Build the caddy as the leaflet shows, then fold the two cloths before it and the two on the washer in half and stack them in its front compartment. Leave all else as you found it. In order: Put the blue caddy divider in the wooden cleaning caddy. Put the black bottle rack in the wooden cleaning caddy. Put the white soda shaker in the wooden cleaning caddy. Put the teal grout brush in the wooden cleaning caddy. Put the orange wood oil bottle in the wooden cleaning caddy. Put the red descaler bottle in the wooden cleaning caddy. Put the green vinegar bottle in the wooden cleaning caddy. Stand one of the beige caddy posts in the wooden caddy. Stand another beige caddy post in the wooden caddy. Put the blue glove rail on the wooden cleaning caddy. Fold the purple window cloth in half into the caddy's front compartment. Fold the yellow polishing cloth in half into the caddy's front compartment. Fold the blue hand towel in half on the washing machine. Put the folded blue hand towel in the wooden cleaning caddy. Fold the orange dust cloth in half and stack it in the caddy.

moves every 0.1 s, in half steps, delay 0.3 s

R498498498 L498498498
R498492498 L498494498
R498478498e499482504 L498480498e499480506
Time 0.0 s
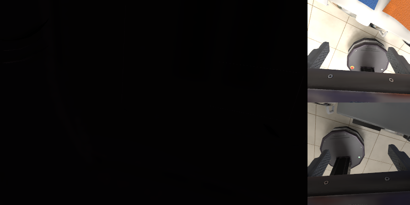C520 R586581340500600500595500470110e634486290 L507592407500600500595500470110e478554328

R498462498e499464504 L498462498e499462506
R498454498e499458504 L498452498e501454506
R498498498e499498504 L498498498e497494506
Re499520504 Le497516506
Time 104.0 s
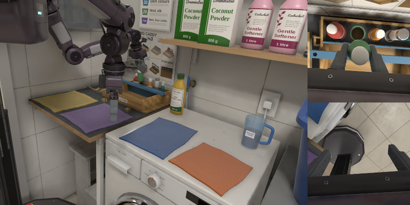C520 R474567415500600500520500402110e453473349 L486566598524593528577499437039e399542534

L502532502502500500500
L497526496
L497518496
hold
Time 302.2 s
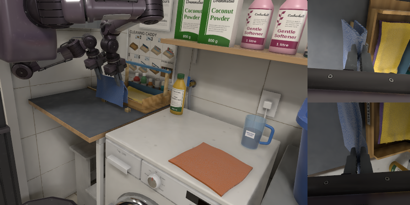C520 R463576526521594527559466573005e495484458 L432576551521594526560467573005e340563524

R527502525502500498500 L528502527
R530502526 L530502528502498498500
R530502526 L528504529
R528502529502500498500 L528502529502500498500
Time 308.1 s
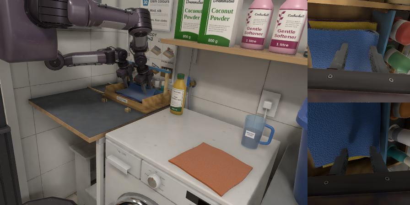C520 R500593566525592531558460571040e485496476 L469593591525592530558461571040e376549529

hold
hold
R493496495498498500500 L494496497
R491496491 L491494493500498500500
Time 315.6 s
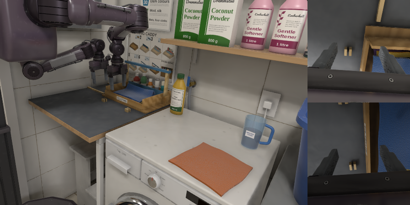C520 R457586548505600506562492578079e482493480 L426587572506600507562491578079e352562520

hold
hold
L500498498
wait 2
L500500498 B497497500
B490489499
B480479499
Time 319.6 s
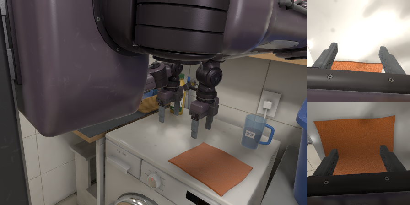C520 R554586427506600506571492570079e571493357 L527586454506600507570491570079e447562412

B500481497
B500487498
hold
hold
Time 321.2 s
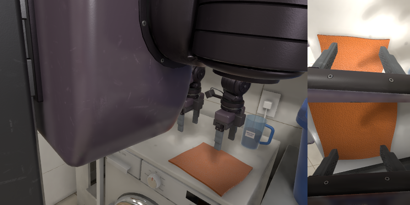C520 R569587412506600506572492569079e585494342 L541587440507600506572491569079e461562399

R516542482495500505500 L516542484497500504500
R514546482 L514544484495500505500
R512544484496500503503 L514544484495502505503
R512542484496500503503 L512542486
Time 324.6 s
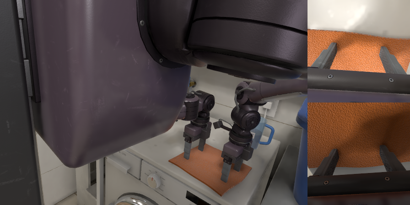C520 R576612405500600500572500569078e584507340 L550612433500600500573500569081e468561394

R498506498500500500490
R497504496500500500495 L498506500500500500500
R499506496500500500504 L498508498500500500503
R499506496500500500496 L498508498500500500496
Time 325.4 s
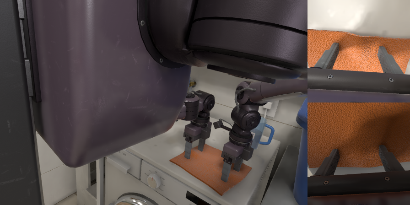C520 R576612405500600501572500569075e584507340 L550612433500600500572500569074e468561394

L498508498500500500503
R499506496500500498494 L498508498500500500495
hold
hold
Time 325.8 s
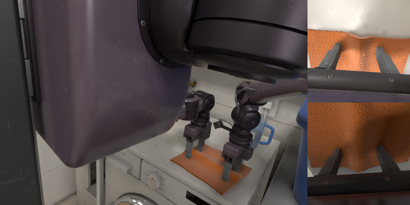C520 R577612405500600500572500569066e584507340 L550612433500600500572500569065e468561394

hold
hold
hold
R497506496500500500493 L496508499500500500492
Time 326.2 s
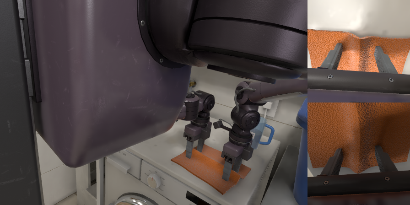C520 R577612405500600500572500569060e584507340 L550612433500600500572500569061e468561394

hold
R499506496500500500493
hold
hold
hold
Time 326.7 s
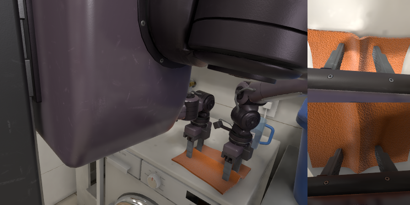C520 R577612405500600501572499569060e584507340 L550612433501600500572500569053e468561393

L498508498500500502503
hold
hold
hold
hold
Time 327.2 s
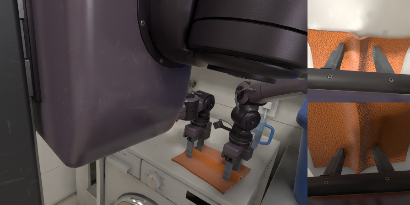C520 R576612405500600501572500569053e584507340 L550612433500600500572500569053e468561394

L496508499500500500497
hold
hold
L496508499500500500510
L496508499500500500503
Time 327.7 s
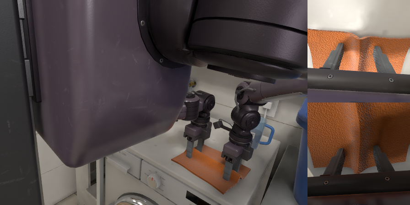C520 R577612405500600500572500569053e584507340 L550612433500600500572500569056e468561394

R500506498498500500490 L496508499500500500490
L498508498500500500490
L498508500500500500490
hold
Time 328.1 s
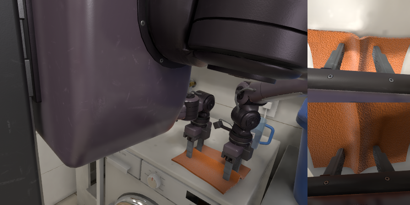C520 R577612405500600500572500569053e584507340 L550612433500600500573500569053e468561394

R497508496
hold
R497506496 L496508499
L496508499500500502503
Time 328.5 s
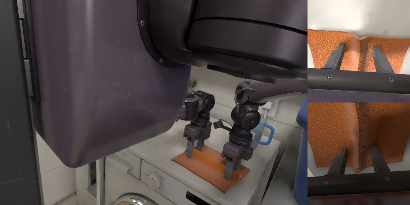C520 R577612405500600500572500569043e584507340 L550612433500600500573500569050e468561394

R497506496500500500490 L496508499500500502492
R497506496500500500490
R497506496500500500490
L496508499500498500490
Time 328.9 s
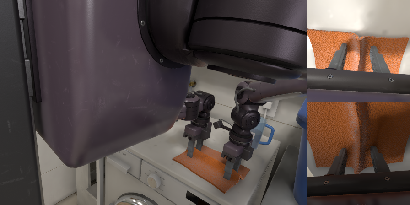C520 R577612405500600500572500569043e584507340 L550612433500600500573500569043e468561394

L496510499500498500490
hold
R500508498 L496508499
hold
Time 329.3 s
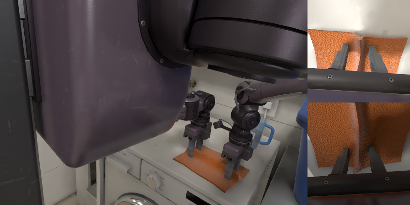C520 R576612405500600500572500569034e584507340 L550612433500600500572500569035e468561394

R500508498500500500490 L496508499500500500490
R500506498500500500490 L496508499500500500490
L496510499500500502490
hold
hold
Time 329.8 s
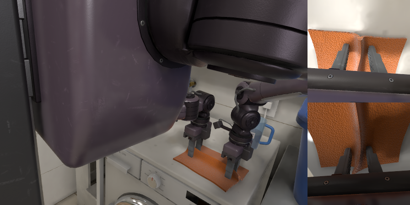C520 R577612405500600500573500569024e584507340 L550612433501600500572499569036e468561394

R497508496 L496508501
R497508496500500500490 L496508501498500500490
R499508496498500500490 L498508498498500500490
R499506496498500500490 L496508499500500500490
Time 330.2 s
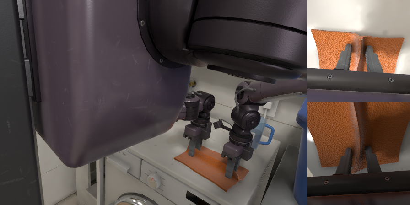C520 R577612405500600500573500569024e584507340 L550612433500600501572500569026e468561394

hold
hold
R497508496500500500503
R497508496500500500493 L496508501500500502492
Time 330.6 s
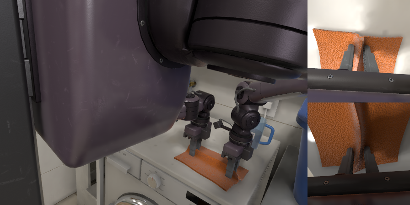C520 R577612405500600500573500569015e584507340 L550612433501600500572500569017e468561394

hold
R497506496
R497506496498500500491 L496508499500500500500
R500500500500500500500 L498500500
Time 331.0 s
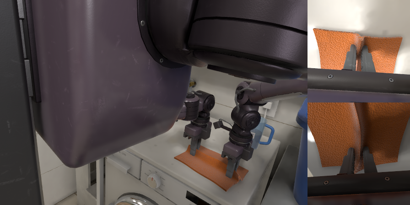C520 R577612405500600500573500569017e584507340 L550612433500600500572500569008e468561394

hold
L498502500500500500505
R498500498 L498500498
hold
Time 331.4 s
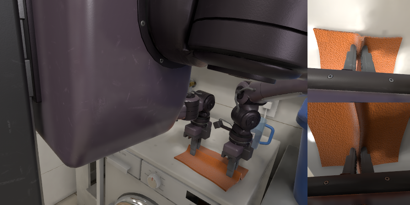C520 R577612405500600500573500569008e584507340 L550612433500600500572500569008e468561394

R498500498500500500495 L498502498500500500495
L498502498500500500494
L498502498500500500494
L498500498500500500494
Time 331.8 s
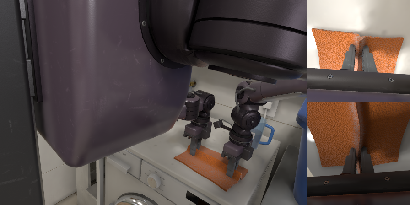C520 R577612405500600500573500569008e584507340 L550612433500600500572500569013e468561394

hold
hold
hold
hold
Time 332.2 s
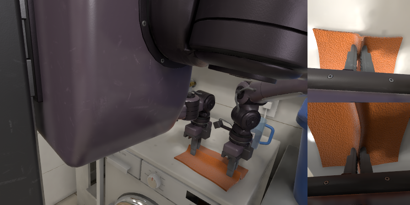C520 R576612405500600500572500569005e584507340 L550612433500600500572500569006e468561394

L498502498500500500490
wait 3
R498494498502500498500 L498492500
R498486500 L496484501502500498500
R496474501501500496500 L494474501503500496500
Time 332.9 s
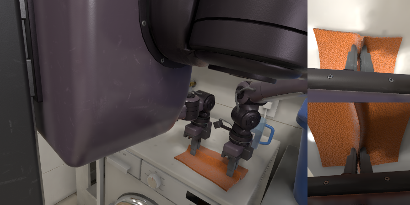C520 R576612405500600500572500569005e584507340 L550612433500600500572500569005e468561394

R494464501503500496500 L492466501505500495500
R492456501507500493500 L492456503507500493500
R492450499507500493500 L492450501507500493500
R490450499507500491500 L490450499507500493500
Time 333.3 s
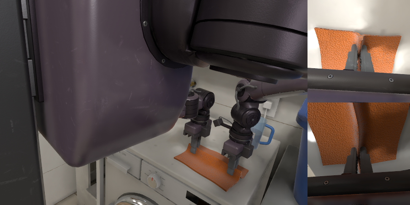C520 R576609405502600501572498569005e585505339 L549609433502600501572498569005e467562394

R488450500509500491500 L488450500509500491500
R486452498509500491500 L486450500509500491500
R483452496511500489500 L483450496511500491500
R481454490511500489500e508476487 L481454490511500489500
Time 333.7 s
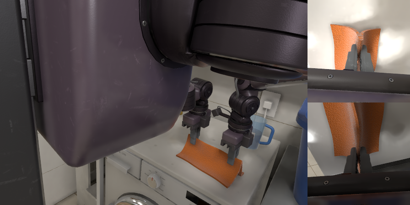C520 R575598405507600507572490569005e588500335 L548598433507600506572491569005e463562396

R480456483511500489500e506476487 L480458484511500489500
R479464477511500489500e508480485 L479464479513498488500
R480472474511500489500 L479472475511498489500
R483476476509500491500 L483476476507500491500
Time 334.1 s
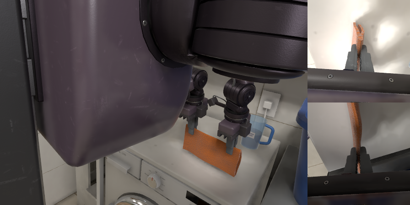C520 R571588405515598514571480568005e590495332 L545588432514598514571480568005e456563398

R485482480505500493500 L485482480507500493500
R490488485503500496500 L490488483505500495500
R492492489503500496500e500488500 L492492489504500497500
Re498488502
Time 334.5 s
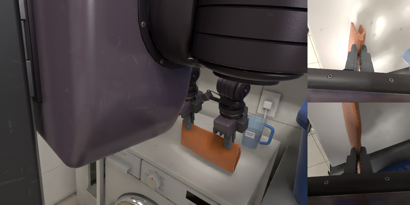C520 R567581399523595522569468566004e592491328 L540581427523595521568469566005e445563402

hold
hold
hold
hold
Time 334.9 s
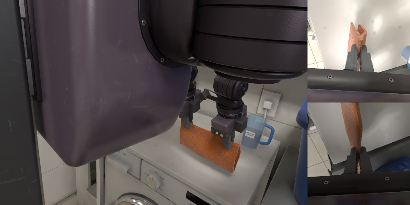C520 R566579397525594524568466565004e592489328 L539579425524594524568466565005e444563403

L498498498502500498500
hold
R498498498
hold
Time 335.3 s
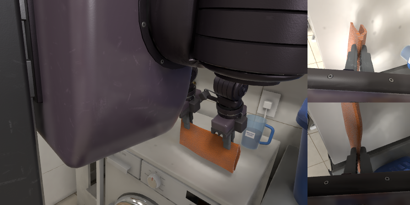C520 R566579397525594523568466565004e592489328 L539579425524594524568466565005e444563403

hold
hold
hold
hold
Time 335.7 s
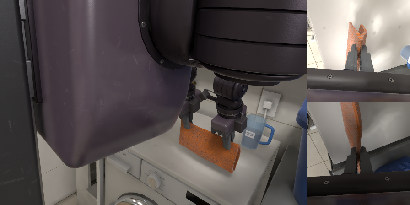C520 R566579397525594523568466565004e592489328 L539579425524594524568466565005e444563403

hold
hold
B500502500
B500508501
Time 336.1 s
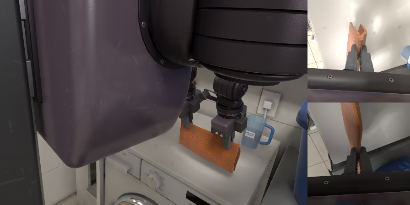C520 R566579397525594523568466565004e592489328 L539579425524594524568466565005e444563403

R498498500502500498500 B500516502
B499524503
B499531504
B499538506
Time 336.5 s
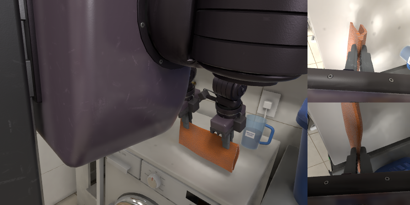C520 R565579398524594524568466565004e591489329 L538579426524594524568466565005e442563404

B499543506
B499548506
B499553507
B498557508
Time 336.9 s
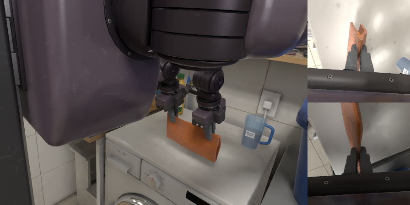C520 R552579411525594524567465566004e582489340 L525579438524594524566466566005e432563413

B498560508
B498562509
B498564509
B498564509
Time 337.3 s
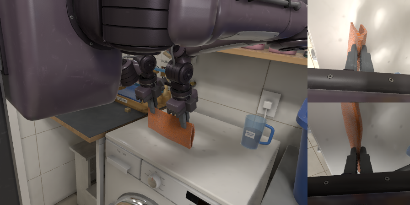C520 R530579432524594525565466568004e560489364 L502579459523594525565466568005e408563433

B499563508
B499562508
B498560508
B498557508
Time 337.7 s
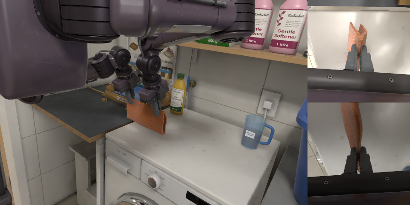C520 R506579454524594525563465569004e538489386 L478579480523594526563466570005e384563451

B499553508
B499548507
B499543506
B499538505
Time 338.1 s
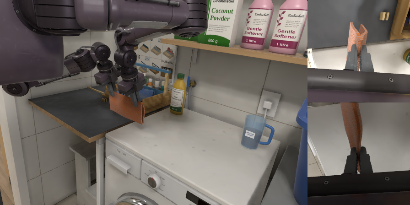C520 R487579471523594526562465571004e523489402 L458579496522594526561466571005e368563463

B499531504
B499524503
B500517502
B500510501
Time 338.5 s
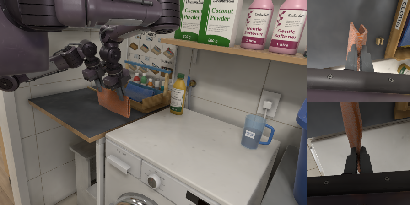C520 R471579484523594526560465572004e507489417 L442579509522594526560466572005e351563475

B502505500
B508509498
R502500498500498500500 B518520496
R497500504 B528532494
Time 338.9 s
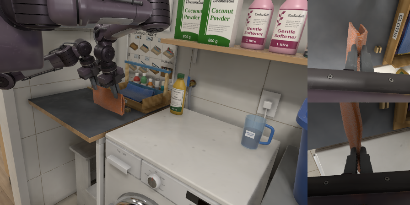C520 R466579489522594526560465572004e501489422 L436579514522594527560466572005e344563480

B534538493
B534540493
B530535493
B523527494
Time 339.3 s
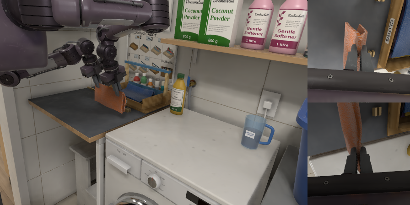C520 R466579500522594527561465571004e499489432 L436579525522594527561465571005e344563491

B513514497
hold
hold
hold
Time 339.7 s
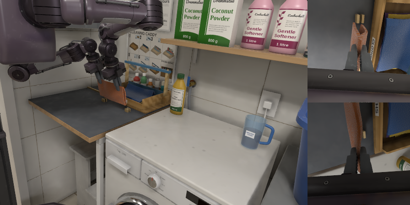C520 R463580519523594525562466571004e496489450 L434580545523594525562466571005e341563513

R499500504500500500500
hold
hold
hold
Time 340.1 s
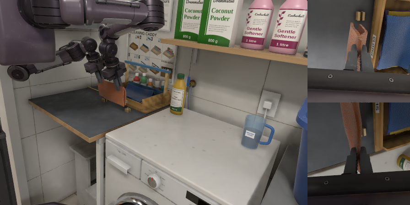C520 R464579517523594526562465570004e496489450 L435579542523594526562465570005e341563514

hold
hold
hold
hold
